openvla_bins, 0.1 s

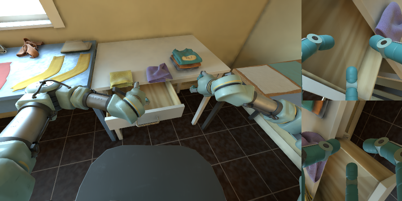R 244 -82 614, 0 -19 98, 0 98 19, 36, tips 0 -26 146, 22 13 147, -22 13 147. L -64 -30 614, 1 -24 97, -1 -97 -24, 53, tips 0 35 147, 30 -17 146, -30 -17 147. Base. Head 0 49. Camera 1294, 0 -66 -75

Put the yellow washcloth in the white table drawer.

128 128 128 128 128 128 64 128 128 128 128 128 128 128 128 128 128 128 128 128 128 128 96 128 128 128 128 128 128 128 128 128 130 128 136 128 128
